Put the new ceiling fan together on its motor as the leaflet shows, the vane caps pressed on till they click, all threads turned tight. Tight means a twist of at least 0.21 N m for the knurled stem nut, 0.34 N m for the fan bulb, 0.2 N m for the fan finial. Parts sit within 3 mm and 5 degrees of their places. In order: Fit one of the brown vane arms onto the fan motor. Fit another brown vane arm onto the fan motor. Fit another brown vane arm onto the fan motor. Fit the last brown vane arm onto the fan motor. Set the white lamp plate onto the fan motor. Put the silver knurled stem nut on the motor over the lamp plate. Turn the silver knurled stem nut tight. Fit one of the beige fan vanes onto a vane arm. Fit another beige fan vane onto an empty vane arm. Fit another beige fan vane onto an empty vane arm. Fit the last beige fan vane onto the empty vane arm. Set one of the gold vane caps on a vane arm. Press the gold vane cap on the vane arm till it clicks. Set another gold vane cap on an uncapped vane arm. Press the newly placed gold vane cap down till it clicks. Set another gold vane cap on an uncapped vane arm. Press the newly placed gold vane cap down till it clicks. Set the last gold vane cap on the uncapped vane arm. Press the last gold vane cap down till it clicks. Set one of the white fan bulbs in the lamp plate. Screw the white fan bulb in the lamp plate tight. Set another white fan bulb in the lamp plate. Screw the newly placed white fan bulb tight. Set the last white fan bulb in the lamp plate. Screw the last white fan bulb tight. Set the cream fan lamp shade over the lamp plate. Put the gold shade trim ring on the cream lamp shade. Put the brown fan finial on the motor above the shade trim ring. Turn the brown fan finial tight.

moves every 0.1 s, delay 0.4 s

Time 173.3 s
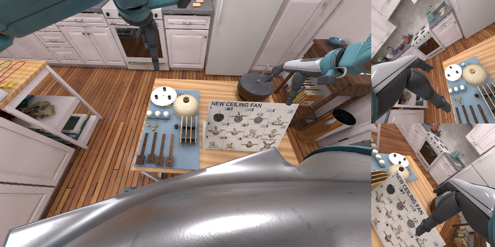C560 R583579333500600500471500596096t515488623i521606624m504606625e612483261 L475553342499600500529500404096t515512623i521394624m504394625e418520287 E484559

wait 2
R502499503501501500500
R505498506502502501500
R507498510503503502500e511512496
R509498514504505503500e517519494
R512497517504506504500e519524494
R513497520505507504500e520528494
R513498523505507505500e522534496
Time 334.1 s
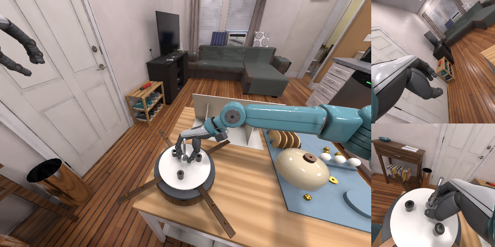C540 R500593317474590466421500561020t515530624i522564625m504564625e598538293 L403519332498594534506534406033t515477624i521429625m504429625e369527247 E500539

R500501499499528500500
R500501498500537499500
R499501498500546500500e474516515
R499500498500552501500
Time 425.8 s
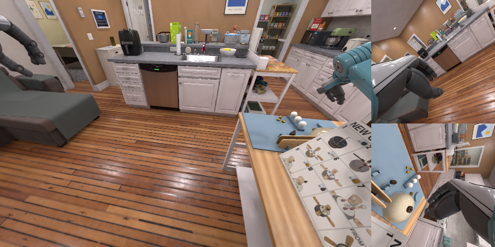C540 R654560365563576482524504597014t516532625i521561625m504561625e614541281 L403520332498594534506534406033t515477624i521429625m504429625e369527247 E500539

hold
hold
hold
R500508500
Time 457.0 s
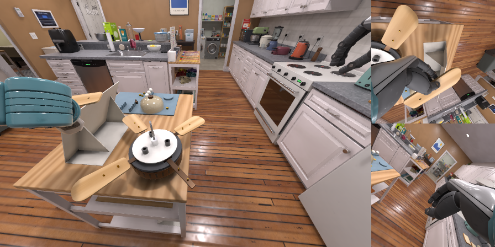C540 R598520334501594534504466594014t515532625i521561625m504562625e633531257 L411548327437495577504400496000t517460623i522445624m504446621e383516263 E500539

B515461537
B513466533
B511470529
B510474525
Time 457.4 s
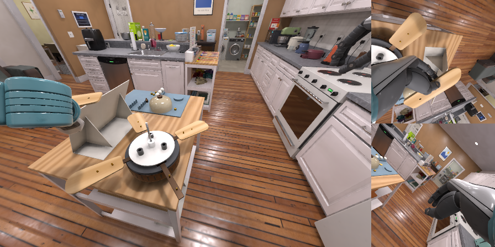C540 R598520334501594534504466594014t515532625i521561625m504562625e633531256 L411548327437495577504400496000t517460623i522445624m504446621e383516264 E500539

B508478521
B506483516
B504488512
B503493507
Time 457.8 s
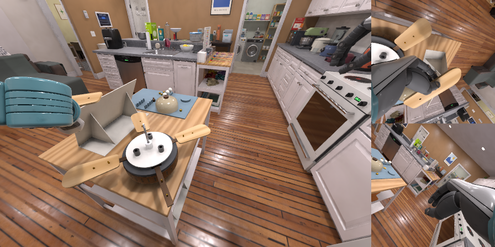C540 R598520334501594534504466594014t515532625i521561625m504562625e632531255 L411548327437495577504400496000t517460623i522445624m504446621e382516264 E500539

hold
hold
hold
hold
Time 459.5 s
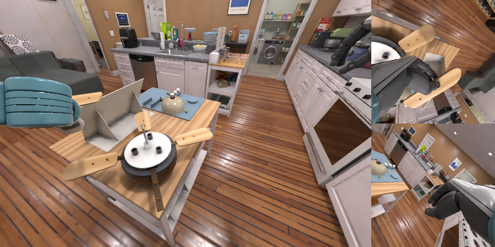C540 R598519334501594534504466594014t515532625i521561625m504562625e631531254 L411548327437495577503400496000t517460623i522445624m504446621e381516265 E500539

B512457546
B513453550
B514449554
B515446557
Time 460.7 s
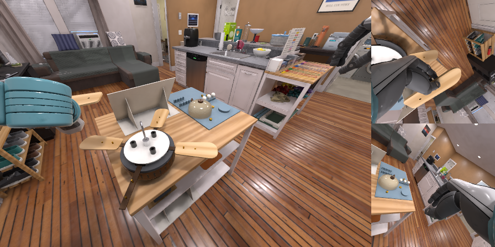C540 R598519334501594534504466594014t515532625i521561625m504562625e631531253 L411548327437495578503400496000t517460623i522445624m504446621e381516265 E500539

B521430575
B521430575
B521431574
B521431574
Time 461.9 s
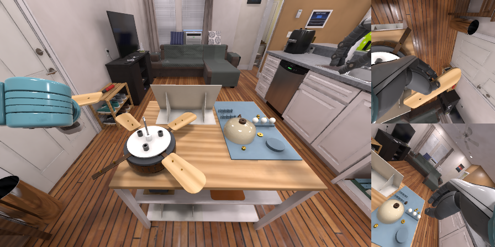C540 R598520334501594534504466594014t515532625i521561625m504562625e629531249 L411548327437495578504400496000t517460623i522445624m504446621e379516267 E500539

B515449554
B514453551
B512457547
B510460542
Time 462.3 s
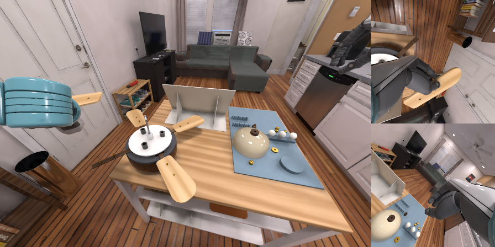C540 R598520334501594534504466594014t515532625i521561625m504562625e629531250 L411548327437495577504400496000t517460623i522445624m504446621e379516267 E500539

B509464538
B508469533
B507473529
B506477524
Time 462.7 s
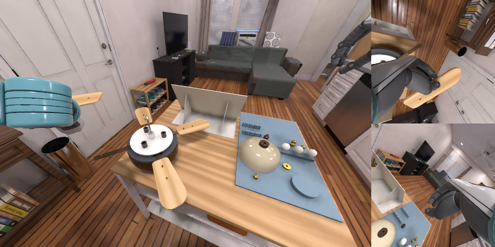C540 R598520334501594534504466594014t515532625i521561625m504562625e630531251 L411548327437495577504400496000t517460623i522445624m504446621e380516266 E500539

B505482519
B503487514
B502492509
hold
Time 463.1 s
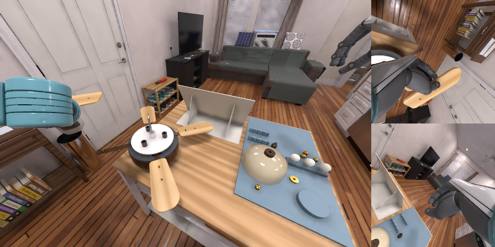C540 R598520334501594534504466594014t515532625i521561625m504562625e631531253 L411548327437495577504400496000t517460623i522445624m504446621e381516265 E500539

hold
hold
hold
hold
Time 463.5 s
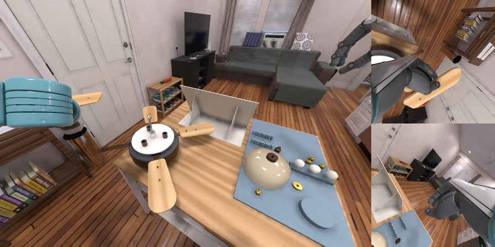C540 R598520334501594534504466594014t515532625i521561625m504562625e631531253 L411548327437495577504400496000t517460623i522445624m504446621e381516265 E500539

L498500509
L495502519
L494508528
L494518531
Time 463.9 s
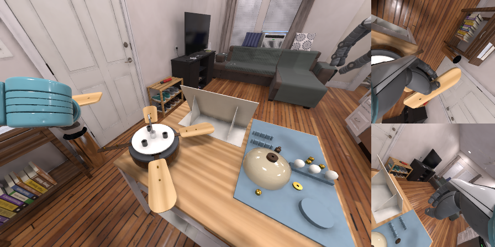C540 R598520334501594534504466594014t515532625i521561625m504562625e631531253 L411548327437495577504400496000t517460623i522445624m504446621e381516265 E500539

L497533518
L501547500
L506555486e501520511
Re500500501 L508557479e505520513
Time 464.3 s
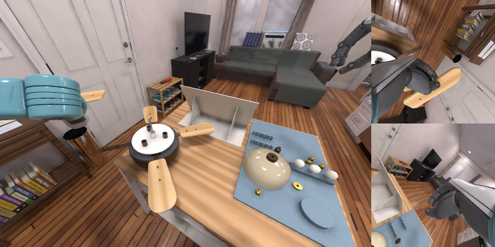C540 R598520334501594534504466594014t515532625i521561625m504562625e631531253 L409551337437495577504400497000t517460623i522445624m504446621e383518268 E500539

L508555478e506522514
L507551479e507523514
L504539486
L502526494
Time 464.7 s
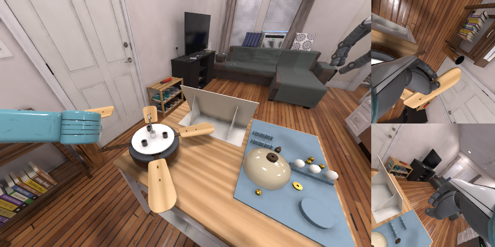C540 R598520334501594534504466594014t515532625i521561625m504562625e631531254 L410573334437495577504400496000t517460623i522445624m504446621e384526273 E500539

L500513499
L500504500
hold
hold
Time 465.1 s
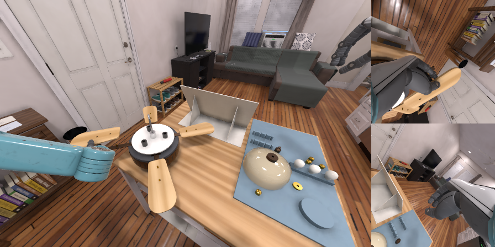C540 R598519334501594534504466594014t515532625i521561625m504562625e631532254 L412589328437495577504400496000t517460623i522445624m504446621e386533278 E500539

hold
L501504499498499502500
L502508498496498504500
L502512498495497504500
L502514498495497504500
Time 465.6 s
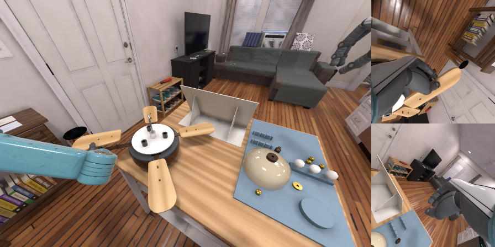C540 R598520334501594534504466594014t515532625i521561625m504562625e631532254 L412591328437495577504400496000t517460623i522445624m504446621e387535278 E500539

L501514498
L501512499
L500507500
hold
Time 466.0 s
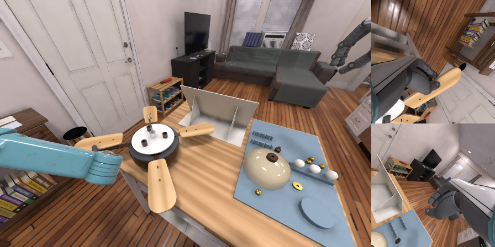C540 R598520334501594534504466594014t515532625i521561625m504562625e631532254 L413596327434496575509400503000t517460623i522445624m504446621e391537282 E500539

hold
hold
L500500500
hold
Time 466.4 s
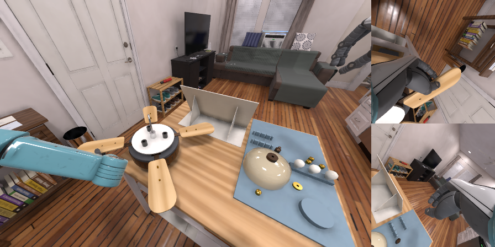C540 R598520334501594534504466594014t515532625i521561625m504562625e631532254 L413599327434497575510401504000t517460623i522445624m504446621e392539284 E500539

hold
L500501500
L499503500
L499505501
L499505501
L500505500
L500505500
L500506500
L500506500
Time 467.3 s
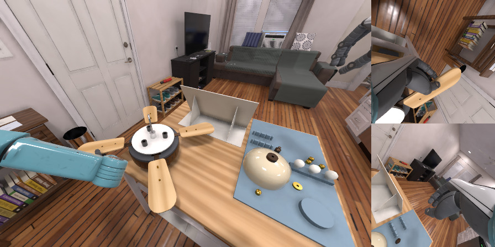C540 R598520334501594534504466594014t515532625i521561625m504562625e631532254 L413601327434497575510401504000t517460623i522445624m504446621e392540284 E500539

L500505500
L500505500
L500504499
Li499508497
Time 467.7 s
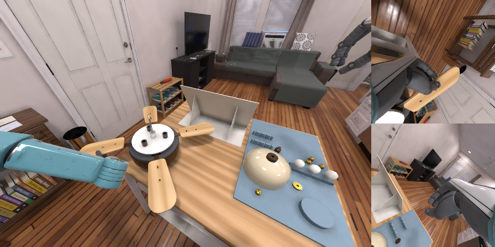C540 R598520334501594534504466594014t515532625i521561625m504562625e631532254 L413603327434496575510401504000t518460623i522444624m504448621e392542284 E500539

L500501500
Lt499485494
hold
hold
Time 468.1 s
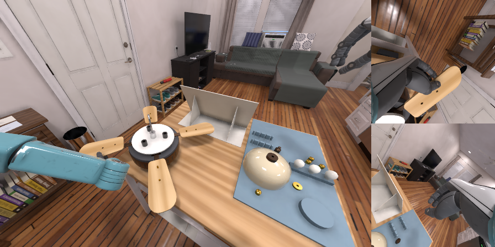C540 R598520334501594534504466594014t515532625i521561625m504562625e631532254 L413605327434496575510401504000t519460623i522443624m504448620e393542284 E500539

L500495500
L500491500
L500493500
hold
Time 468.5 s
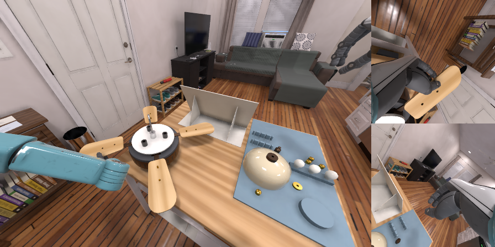C540 R598520334501594534504466594014t515532625i521561625m504562625e631532254 L413605327434496575510401504000t519459622i522443624m504448620e393543284 E500539

hold
hold
hold
L500499501497499502500
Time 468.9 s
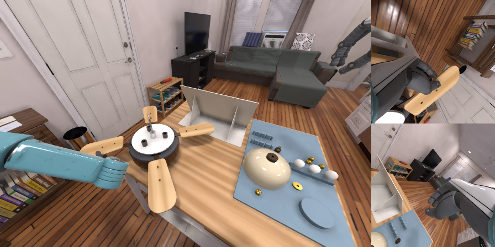C540 R598520334501594534504466594014t515532625i521561625m504562625e631532254 L413602327434497575510401504000t518459623i522443624m504448621e392541284 E500539

L500499502492499505500
L501499502489500506500
L500500502489500506500
L500502501492499505500
L500504501
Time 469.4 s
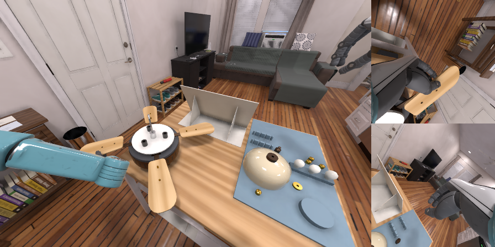C540 R598519334501594534504466594014t515532625i521561625m504562625e631532254 L413602327434498575512401507000t518459623i522443624m504448620e392541284 E500539

L500505500
L500505500
L500504499
hold
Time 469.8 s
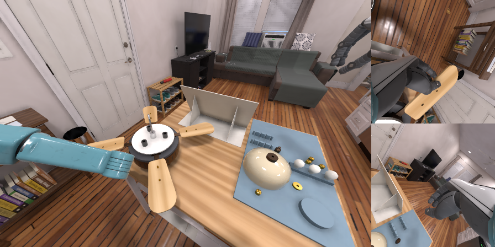C540 R598520334501594534504466594014t515532625i521561625m504562625e631532254 L413603328433503574519404521000t519459623i522443624m504449620e395540286 E500539

L500500500
hold
hold
hold
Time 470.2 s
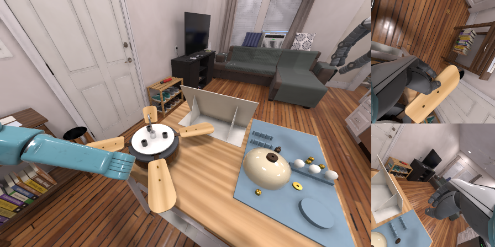C540 R598520334501594534504466594014t515532625i521561625m504562625e631532254 L413604328433502574519404520000t519460623i522442624m504449620e396541287 E500539

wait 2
L500500500499500500500
L500499500494500501500
L500498499488500502500
L500498499486500503500
L499500499486500503500
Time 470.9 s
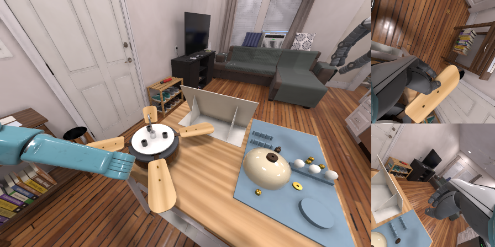C540 R598520334501594534504466594014t515532625i521561625m504562625e631532254 L413604328433503574519404521000t519459623i522442624m504449620e396541287 E500539

L499502499491500502500i500507498m501504497
L499504499496500501500m501504497
L499504499m500504497
Li499508497m500504497
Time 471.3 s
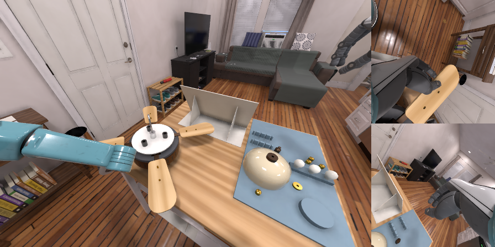C540 R598520334501594534504466594014t515532625i521561625m504562625e631532254 L413604328433514573523410538000t520460623i522442625m504450619e397539287 E500539

Lt496485494
hold
hold
L499496499
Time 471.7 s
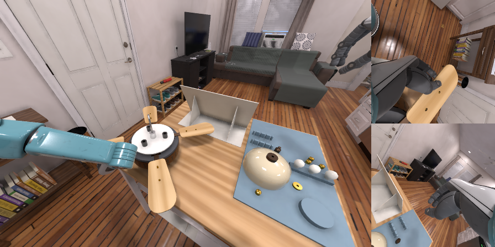C540 R598520334501594534504466594014t515532625i521561625m504562625e631532254 L413605328433516573523412540000t521460623i522441625m504452618e397539288 E500539

L499491499
L499493499
hold
L500499499
hold
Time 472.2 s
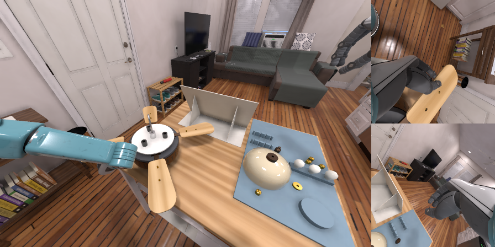C540 R598520334501594534504466594014t515532625i521561625m504562625e631532254 L413604328433516573523412541000t521460623i521442625m504452618e397538287 E500539

hold
L500498499501500503500
L500497500503500506500m501505497
L500497500504499507500
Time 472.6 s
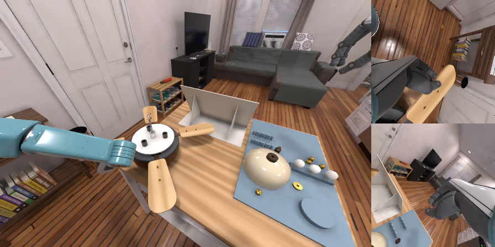C540 R598520334501594534504466594014t515532625i521561625m504562625e631532254 L413602328433516573523412541000t520460623i521442625m504451618e397538287 E500539

L501498500504499507500
L501498500503500508500
L501498501503500507500
L500498501502500504500
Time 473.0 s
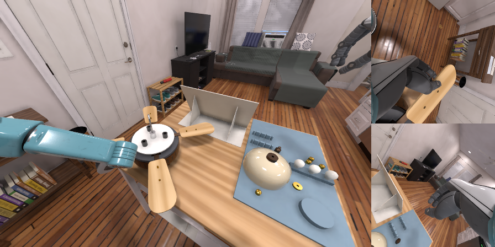C540 R598520334501594534504466594014t515532625i521561625m504562625e631532254 L413602328432511573528412539000t520460623i521442625m505450618e399538289 E500539

hold
hold
hold
hold
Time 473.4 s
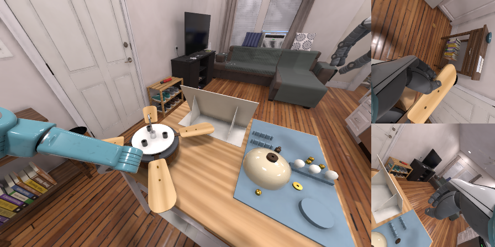C540 R598520334501594534504466594014t515532625i521561625m504562625e631532254 L413600328431501573536414535000t521460623i521442625m505450618e402540291 E500539

L500500500500501500500
L500501500498502499500
L500501500497503499500
hold
L500501501
L500503501
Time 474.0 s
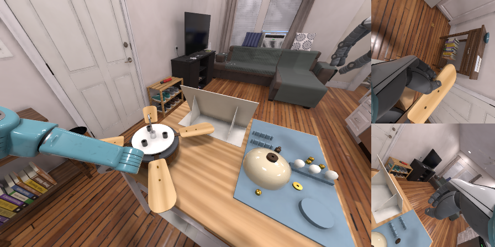C540 R598520334501594534504466594014t515532625i521561625m504562625e631532254 L413600328432501573537414535000t521460623i521442625m505450618e402539291 E500539

L500504500
L500504499
L500504500
hold
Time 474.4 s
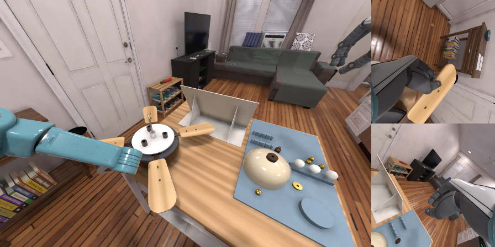C540 R598520334501594534504466594014t515532625i521561625m504562625e631532254 L413601328434503575537414536000t521460623i521442625m505450618e402539291 E500539

hold
hold
hold
hold
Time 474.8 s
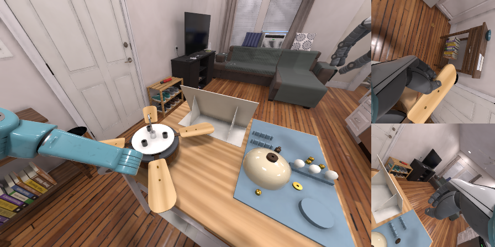C540 R598520334501594534504466594014t515532625i521561625m504562625e631532254 L413603328434503575537415536000t521460623i521442625m505450618e402540291 E500539

L500501500
L500503500
L500504500
L500505500
L500504500
L500503500
L500502500
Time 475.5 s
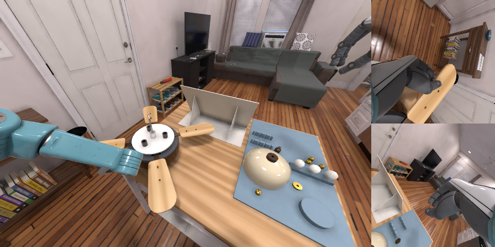C540 R598520334501594534504466594014t515532625i521561625m504562625e631532254 L413603328434503575537415536000t521460623i521442625m505450618e402541291 E500539

hold
hold
hold
hold
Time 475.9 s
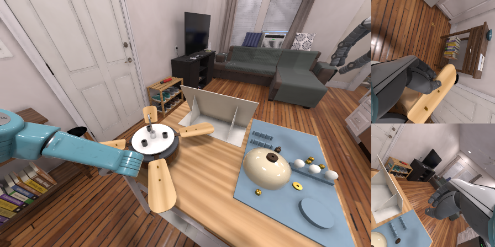C540 R598520334501594534504466594014t515532625i521561625m504562625e631532254 L413605328434503575537414536000t521460623i521442625m505450618e402542291 E500539

hold
R509500500499501500500t500495500i500506500m500505500 Lt498492497i500504499m500503498
R521500499t500493500i500507500m500507500 Lt501500500i500501500m500501500
R538500499497502501500 Lt500501500i500499500m500499500
R551501498496503501500 L501500499t499502500i500498500m500498500
